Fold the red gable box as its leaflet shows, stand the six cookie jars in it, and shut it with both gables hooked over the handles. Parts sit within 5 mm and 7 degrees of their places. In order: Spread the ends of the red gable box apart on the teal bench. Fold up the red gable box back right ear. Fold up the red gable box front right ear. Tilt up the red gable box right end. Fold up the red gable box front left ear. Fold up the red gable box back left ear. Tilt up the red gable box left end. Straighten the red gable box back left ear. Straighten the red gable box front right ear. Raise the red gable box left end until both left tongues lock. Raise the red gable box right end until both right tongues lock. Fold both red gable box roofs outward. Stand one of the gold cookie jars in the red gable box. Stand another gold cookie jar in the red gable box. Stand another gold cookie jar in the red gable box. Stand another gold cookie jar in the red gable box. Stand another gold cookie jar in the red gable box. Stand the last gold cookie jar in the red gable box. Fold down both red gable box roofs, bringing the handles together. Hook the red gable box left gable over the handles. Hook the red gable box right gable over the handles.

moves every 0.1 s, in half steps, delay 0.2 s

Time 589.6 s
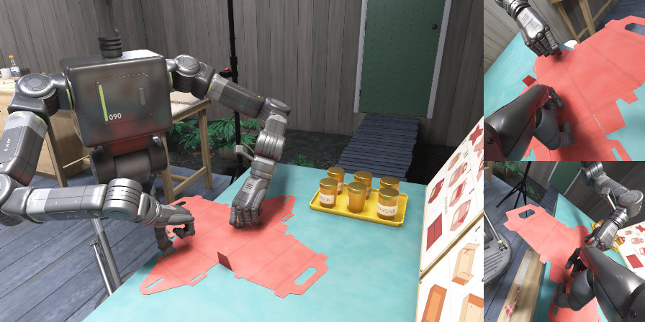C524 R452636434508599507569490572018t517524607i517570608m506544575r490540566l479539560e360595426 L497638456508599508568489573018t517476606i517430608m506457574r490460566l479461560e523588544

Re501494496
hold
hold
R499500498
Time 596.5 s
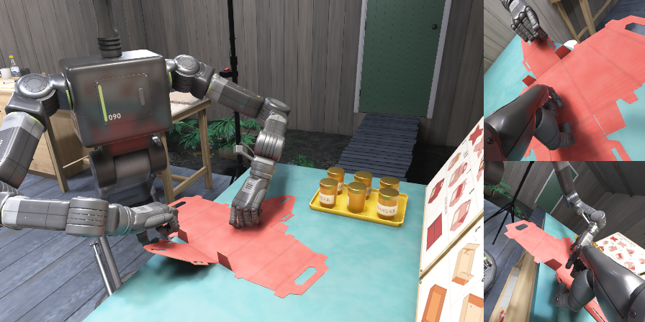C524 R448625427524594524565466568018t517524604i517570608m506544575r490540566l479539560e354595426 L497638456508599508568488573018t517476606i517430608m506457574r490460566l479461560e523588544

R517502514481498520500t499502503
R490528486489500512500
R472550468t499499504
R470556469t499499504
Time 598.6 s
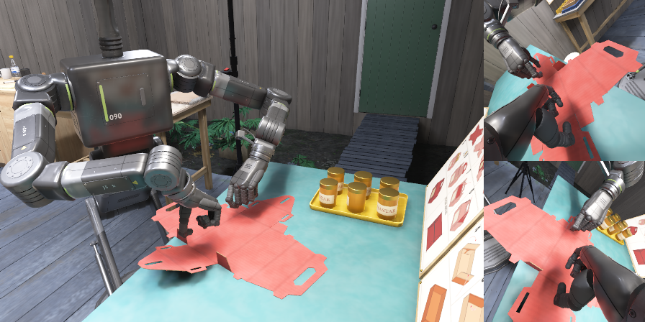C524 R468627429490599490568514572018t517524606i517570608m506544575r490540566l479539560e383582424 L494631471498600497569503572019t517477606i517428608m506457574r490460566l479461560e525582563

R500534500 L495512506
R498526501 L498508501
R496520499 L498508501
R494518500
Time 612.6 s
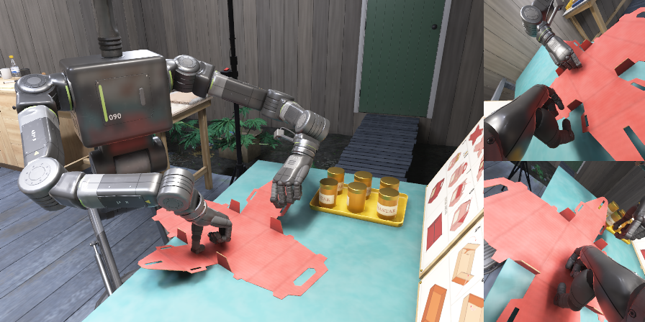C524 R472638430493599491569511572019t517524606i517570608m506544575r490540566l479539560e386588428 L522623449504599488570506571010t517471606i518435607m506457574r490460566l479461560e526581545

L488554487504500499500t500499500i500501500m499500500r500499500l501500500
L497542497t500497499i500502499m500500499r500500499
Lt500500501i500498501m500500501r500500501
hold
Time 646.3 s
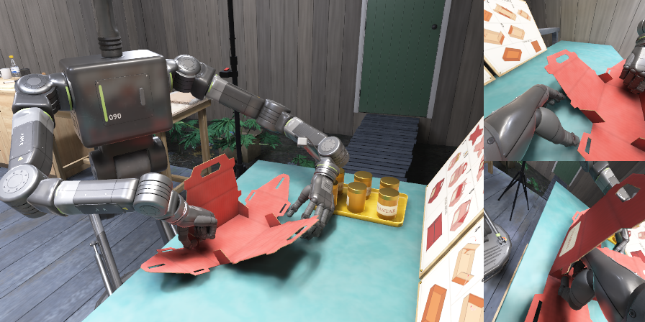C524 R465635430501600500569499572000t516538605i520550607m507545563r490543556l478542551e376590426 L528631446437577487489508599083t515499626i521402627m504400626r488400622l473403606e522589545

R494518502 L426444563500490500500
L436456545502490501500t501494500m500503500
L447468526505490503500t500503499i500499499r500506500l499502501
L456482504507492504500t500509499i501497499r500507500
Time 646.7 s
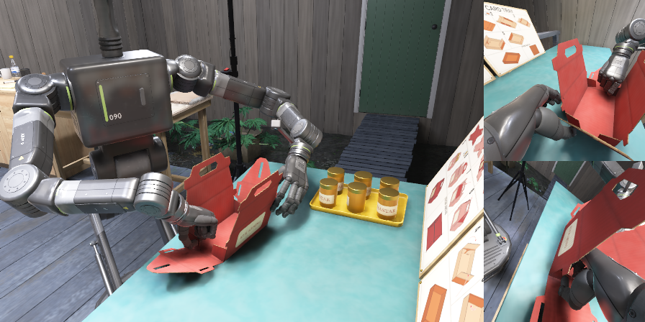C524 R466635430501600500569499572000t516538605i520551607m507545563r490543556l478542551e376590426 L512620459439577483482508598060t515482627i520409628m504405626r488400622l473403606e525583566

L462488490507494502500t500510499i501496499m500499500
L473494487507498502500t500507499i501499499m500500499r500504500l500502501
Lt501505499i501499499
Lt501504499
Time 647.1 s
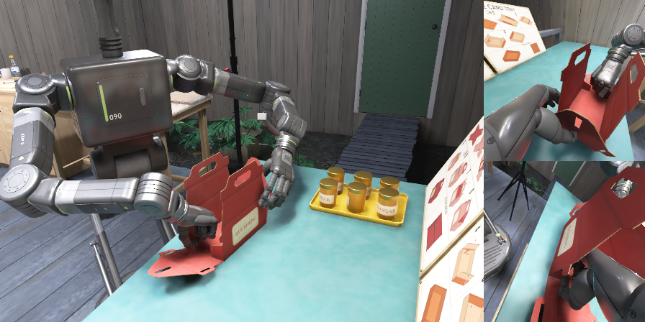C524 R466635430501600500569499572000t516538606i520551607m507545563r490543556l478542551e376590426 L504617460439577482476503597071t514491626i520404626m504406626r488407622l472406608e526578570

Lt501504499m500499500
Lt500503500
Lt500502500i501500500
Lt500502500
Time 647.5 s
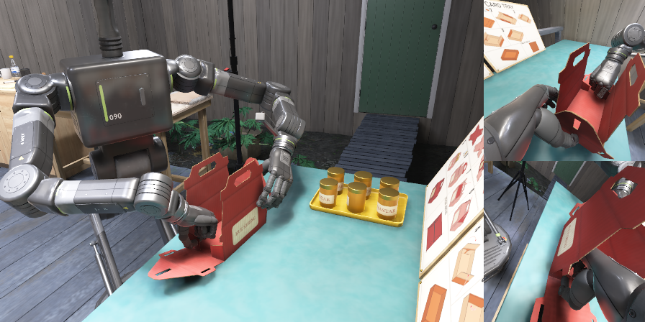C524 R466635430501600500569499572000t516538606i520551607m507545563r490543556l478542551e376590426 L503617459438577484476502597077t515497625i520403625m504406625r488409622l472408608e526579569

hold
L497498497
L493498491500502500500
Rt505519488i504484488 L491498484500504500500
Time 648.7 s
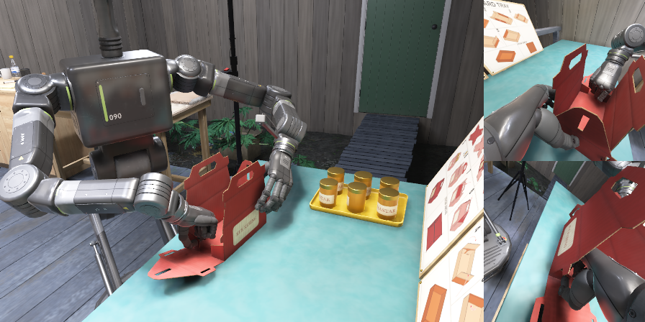C524 R466635430501600500569499572000t516538605i519550607m507545563r490543556l478542551e376590426 L503617455438577485478502598081t514500624i521403625m504405625r488409622l472408608e526581564

hold
Lt502502500l500498499
hold
R498498501500500500500 Lt503499500
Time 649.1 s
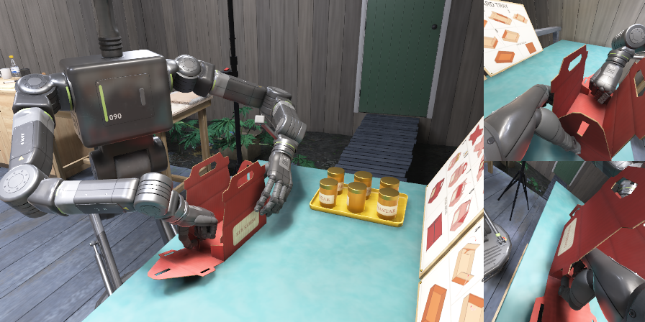C524 R465635430501600500569499572000t516538605i519550607m507545563r490543556l478542551e376590426 L502617453438577485478502598094t514509624i521401625m504401625r488400622l472401605e526582562

Lt503498500
Lt503497500
hold
R496500501 Lt502497501
R497504503 L496496501t502497501
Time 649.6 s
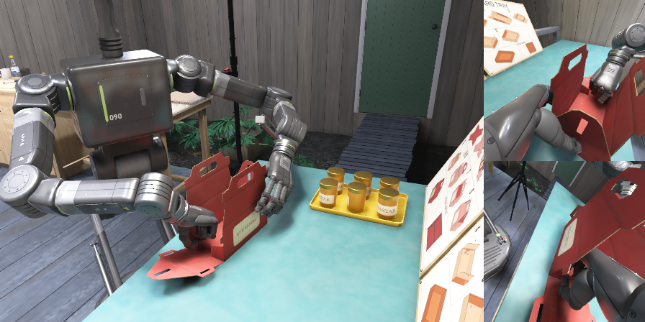C524 R466635430501600500569499573000t516538606i519550607m507545563r490543556l478542551e376590426 L502617453438577485478502598093t515509624i521401625m504401625r488400622l472401605e526582562

R493512504499502502500 L494496502t502497501
R491518507 L492496502t502497501
hold
Lt502497501
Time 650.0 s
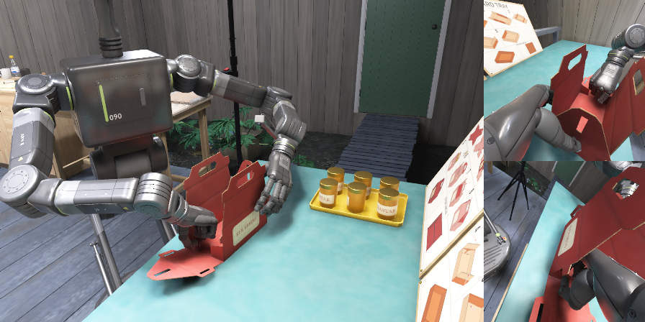C524 R466635430501600500569499572000t516538606i519550607m507545563r490543556l478542551e376590426 L502617453438577485478502598091t515507624i521401625m504401625r488400622l472401605e526581562

Lt502497501
hold
Rt504517490i503487491 Lt502498501i500499500m500499500r500499500l500499499
R493514504t502507497i501494497 L506496500t502504499i500493499m500493500r500493500l500495497
R493508504t500499500i500500501 L520496503t502505499i500494499
R493502504i500501500 L531494508499498498500t502506498
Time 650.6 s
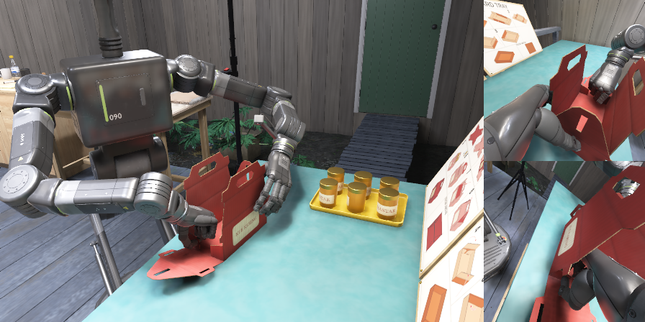C524 R465635430501600500569500572000t515538605i519550607m507545563r490543556l478542551e376590426 L502617453438577485479502598091t515506625i521400625m504400625r488400622l472401605e526581563

R494494502500502500500t501498500i500502500 L532492511t500503499
R496488501t500497500i499503500 L524494510t499501499
R498488501t500495502i499505500m500500501r500500501 L510496505
R500462500t500490502i498513500m500499505r500498503l500500503 L501498502t499500500
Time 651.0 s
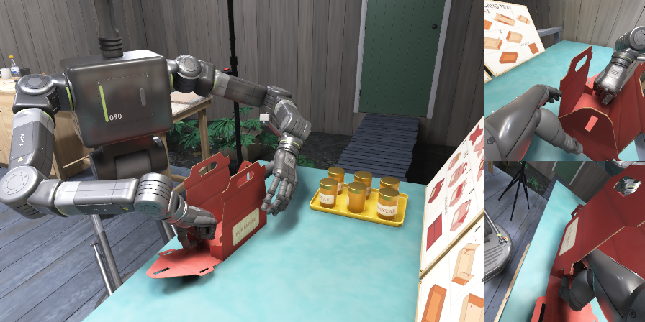C524 R465636431500600500569500572000t515536605i519551607m507545563r490543556l478542551e375591426 L506616454438577484478502598096t517512623i521394624m504394625r487393622l473398604e526581564

R501430496t500486501i498517500m500499504r500498506l501498505
R485416475510520507500t500485502i498519500m499500506r500499504l501498506 L507496510503490495500
R461430453523544516500t498485509i497517506m499500506 L521496523507480488500
R442454442535562519500t499485515i498517514m500500506r500500502 L528494532509470481500
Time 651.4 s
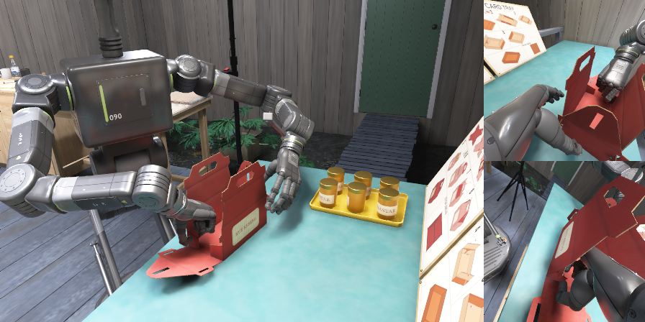C524 R465629430500600500570500571014t515526607i518565607m507544567r490541559l478541554e375588425 L508616455438577484478502597096t515512623i521394624m504394625r487393622l473398603e526580564

R435468446539568514500t500481514i499516516l500500502e425496486 L526494532509466481500
R433484461540570509500t502485508i500513510r500500502 L516494533508464483500
R432492472538570504500t502492503r500500502 L506496534506464486500
R430502483538570502500t500499501r500500502l500499501 L489498534505464490500
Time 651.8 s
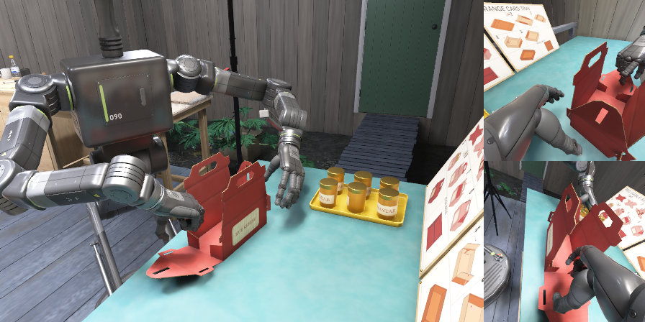C524 R456619422494598520590497544047t514505622i514589622m506544574r490541563l479540558e366585421 L513616460449583479462500592096t515512623i521394624m504394625r488393622l473398603e527575571

R430504487535570498500t499501500 L474496532503462495500
R428508487537572498500r500500501 L462498534502460499500
R429510491536572496500 L455498532500460500500
R427510494536570496500l501500500 L453500530499460502500
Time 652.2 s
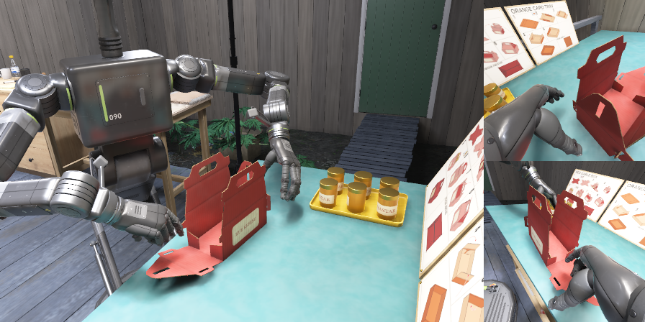C524 R444618418507590543600494497057t515498625i515596625m507544574r490541565l478539560e345589423 L513616466461588471441500581096t515512623i521394624m504394625r488393622l472397603e526570578

R430510495536570496500e385484541 L451498531499462502500
R449506498526550497500 L464496521499472502500
L482498511
R496500501
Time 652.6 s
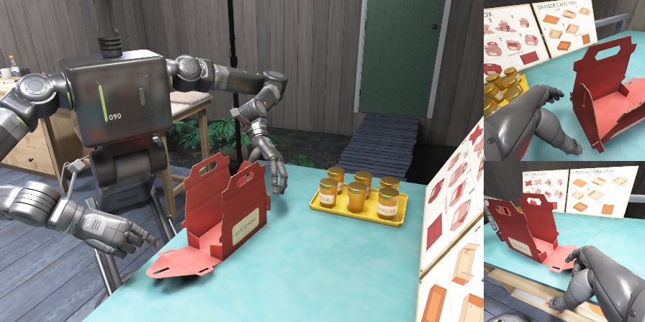C524 R432620417532578554587497451057t515498624i515596625m507544574r490541566l479539560e322589430 L505615471469587462422500563096t515512623i521394624m504394625r488393622l472397603e525571581

R502500499501500502500 L502502499
hold
R500498500
hold
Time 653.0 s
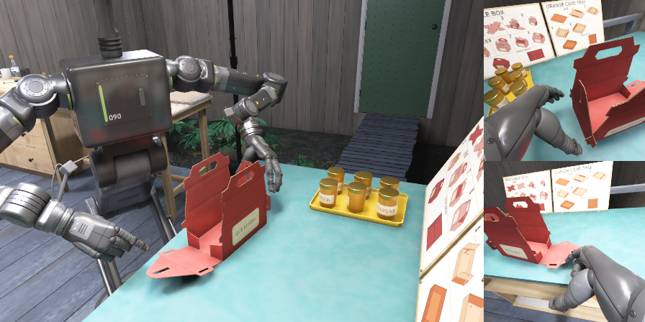C524 R429620417539574554581500442057t515498624i515596625m507544574r490541566l479539560e317588432 L503615472471587459418500558096t515512623i521394624m504394625r488393622l472397603e525573580

hold
hold
L499498502
R499500502
hold
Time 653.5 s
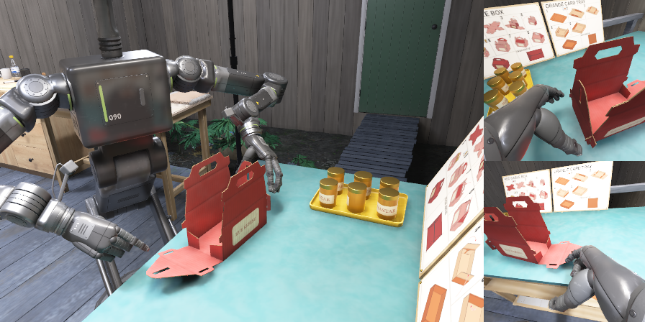C524 R429620417539575554581500442057t515498624i515596625m507544574r490541566l479539560e317588432 L503615472471587460419500558096t515512623i521394624m504394625r488393622l472397603e525573580

L500498500
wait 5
Li499500500m500503500
Li498500500m500519498r500513501l500502501
Li496500500m500547484r500540494l502525506
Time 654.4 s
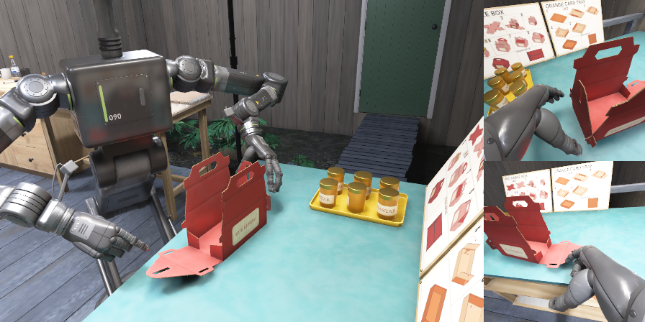C524 R429620417539575554581500442057t515498624i515596625m507544574r490541566l479539560e317588432 L503615473471587460419500558096t515512623i521394624m504394625r488393622l472397603e525573580

Li495500500m502555460r502561468l506555493
Lm502538455r503549450l507559465
Lm502514468r502522455l504534454
Lr501504477l501508469
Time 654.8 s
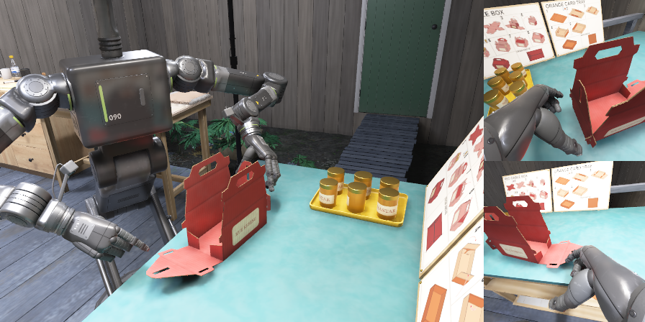C524 R429620417539575554581500442057t515498624i515596625m507544574r490541566l479539560e317588432 L503615473471587460419500558079t515512623i517394624m504442606r488438613l475428609e525573580

Ll500499489
Lr500500498
Lr500500498l501500498
hold
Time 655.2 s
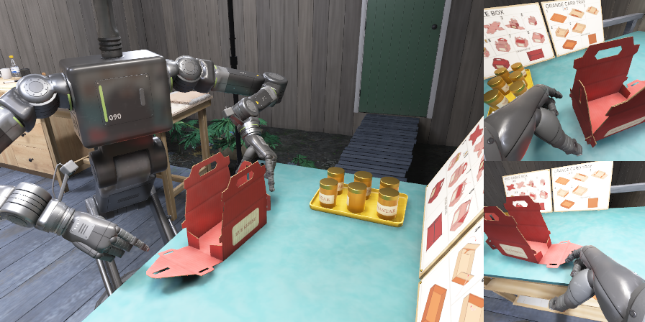C524 R429620417539575554581500442057t515498624i515596625m507544574r490541566l479539560e317588432 L503615473471587460419500558071t515512623i515394624m506456575r490460567l479462563e525573580

Ll501500498
hold
Ll500500499
hold
Ll500499499
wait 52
R497530505500502500500 L488498481500502500500
R496562509500504500500 L477498465500504500500e504528457
R499580513 L475498464e502532456
R505566511 L487498477e501518475
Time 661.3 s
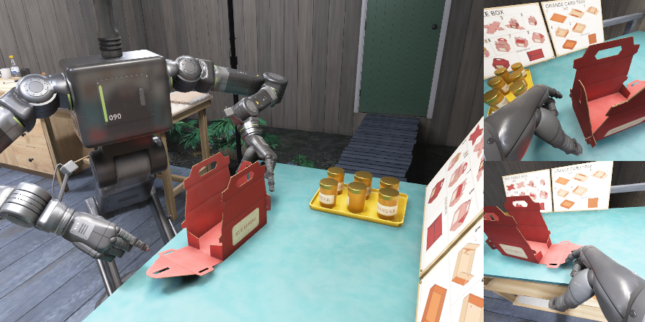C524 R429620417539575554581500442057t515498624i515596625m507544574r490541566l479539560e317588432 L503615472471587460419500558071t515512623i515394624m506456574r490460566l479461560e525573580

R520542527
R529516544
R528488540
R515472523 L498498501
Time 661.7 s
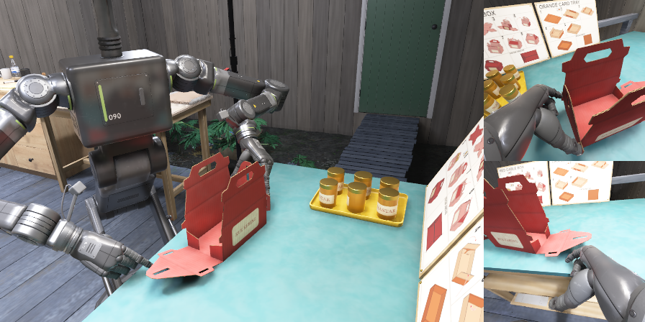C524 R430635420539574554580501441057t515498624i515596625m507544574r490541566l479539560e318593435 L499615466470587460420500559071t515512623i515394624m506456574r490460566l479461560e525578573

R510456514
R514442519
R520438527
R527442536
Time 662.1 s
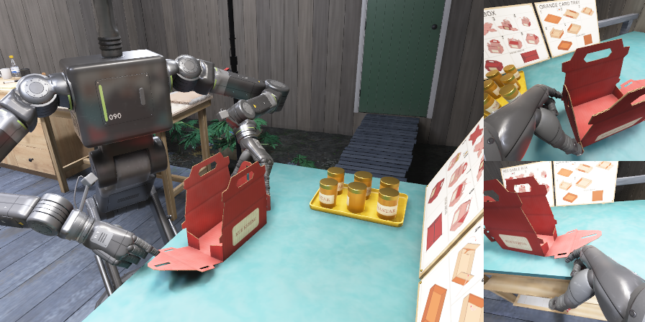C524 R434632425539575554580500440057t515498624i515596625m507544574r490541566l479539560e320593434 L499615467470587460420500559071t515512623i515394624m506456574r490460566l479461560e525578573

R533450543
R534460544
R521476531
R511488516
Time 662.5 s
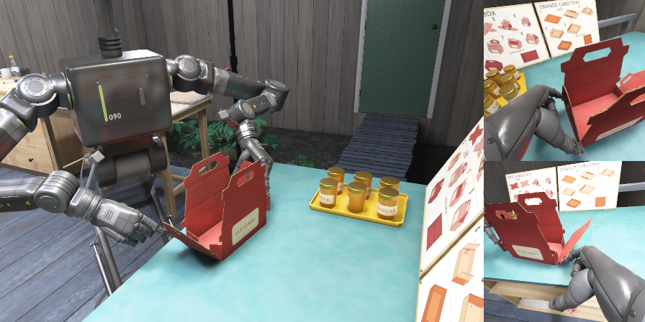C524 R439620432540575554580500440057t515498624i515596625m507544574r490541566l479539560e323592432 L499615467470587460420500559071t515512623i515394624m506456574r490460566l479461560e525578573

Ri501500500
hold
hold
hold
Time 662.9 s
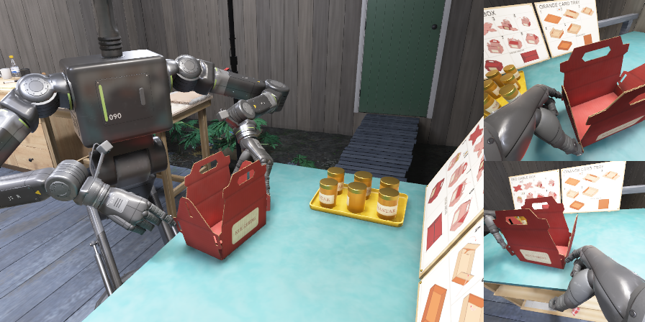C524 R442617436539575554580500440057t515498624i515596625m507544574r490541566l479539560e325593431 L499615467470587460420500559071t515512623i515394624m506456574r490460566l479461560e525578573

hold
hold
Ri500501500
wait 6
Ri500499500
hold
hold
hold
hold
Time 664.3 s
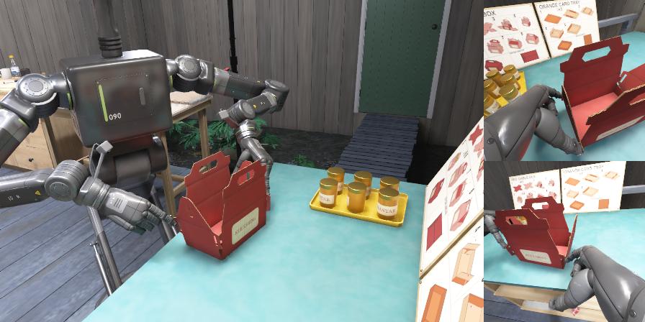C524 R442617436539575554580500440057t515498624i515595625m507544574r490541566l479539560e325593431 L499615467470587460420500559071t515512623i515394624m506456574r490460566l479461560e525578573

hold
hold
hold
Ri500501500
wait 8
Ri500499500
hold
hold
hold
Ri500501500
hold
hold
hold
hold
hold
hold
hold
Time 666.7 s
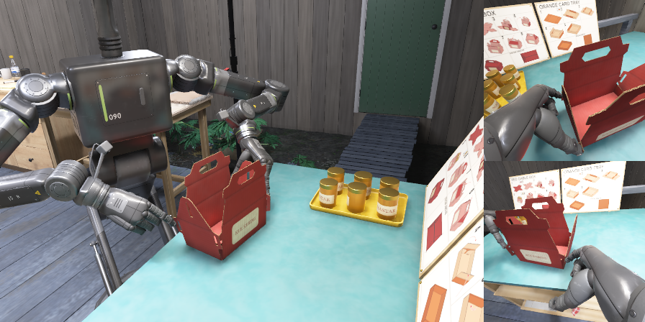C524 R442617436539575554580500440057t515498624i515596625m507544574r490541566l479539560e325593431 L499615467470587460420500559071t515512623i515394624m506456574r490460566l479461560e525578573

Ri500499500
hold
hold
Ri500501500
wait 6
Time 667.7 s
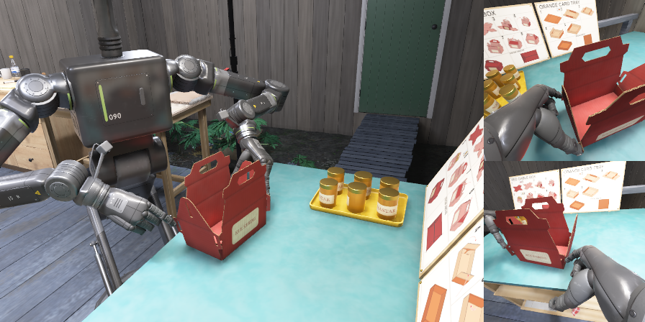C524 R442617436539575554580500440057t515498624i515596625m507544574r490541566l479539560e325593431 L499615467470587460420500559071t515512623i515394624m506456574r490460566l479461560e525578573

Ri501499500
hold
hold
hold
hold
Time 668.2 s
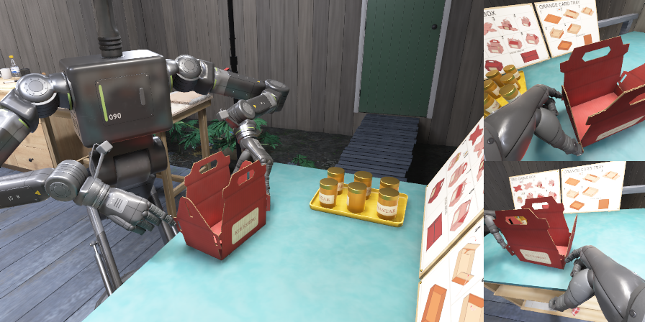C524 R442617436539575554580500440057t515498624i515595625m507544574r490541566l479539560e325593431 L499615467470587460420500559071t515512623i515394624m506456574r490460566l479461560e525578573

Ri500501500
hold
hold
hold
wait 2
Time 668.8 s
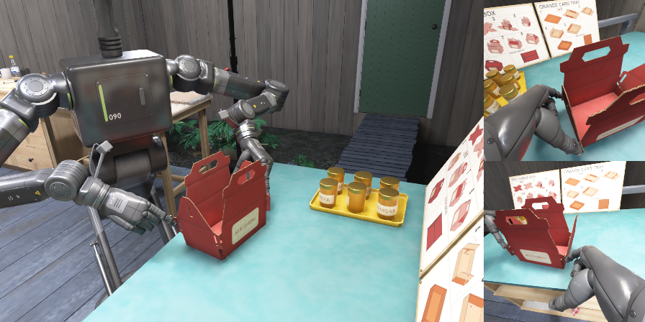C524 R442617436539575554580500440057t515498624i515596625m507544574r490541566l479539560e325593431 L499615467470587460420500559071t515512623i515394624m506456574r490460566l479461560e525578573

R503496503500498500500 L496498499500498500500
R507494504500496500500 L495498497500496500500
R512494507 L495498497
R512494511 L498498499
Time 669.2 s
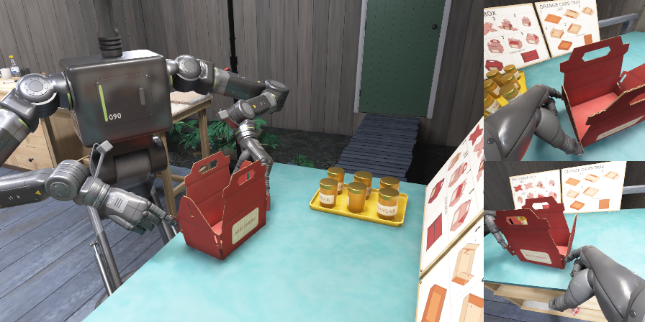C524 R442617436539575554581500441057t515498624i515596625m507544574r490541566l479539560e325593431 L499615466470587460419500559071t515512623i515394624m506456574r490460566l479461560e525578573

R510496514
R508496514
R507498510
R505498509
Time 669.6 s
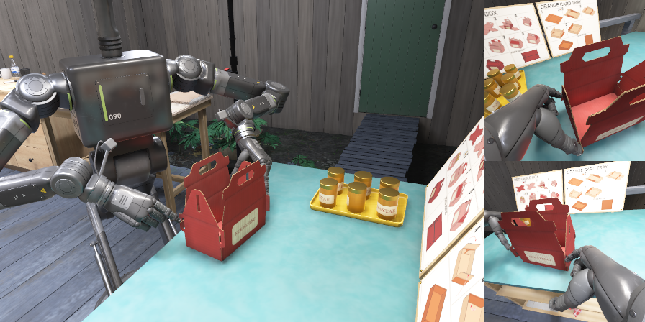C524 R444616438538575554581500442057t515498624i515596625m507544574r490541566l479539560e328594431 L498615466471587460419500558071t515512623i515394624m506456574r490460566l479461560e525579572

hold
R501498504 Lt502501500
hold
R501498502 Lt503501500
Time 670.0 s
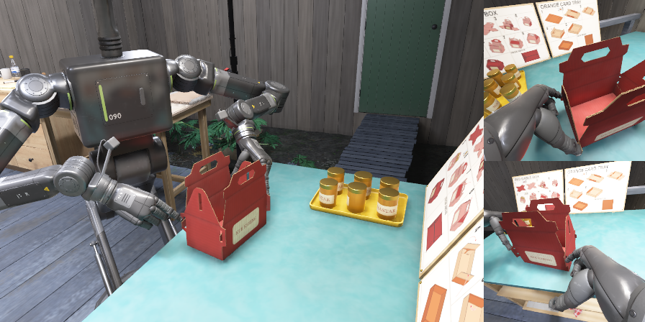C524 R445616439539575554581500442057t515498624i514596625m507544574r490541566l479539560e329594431 L498615466471587460419500558071t514512623i515394623m506456574r490460566l479461560e525579572

hold
Li501501500
Ri502499500
R496492495500496500500 L502492506499502498500t501492502i500509502
R482474466496488499500 L521470531502514491500t501487503i500514503l500500499
R474450437487474499500 L538444554507530481500t501474504i501527504m500500497r500499498l500500498
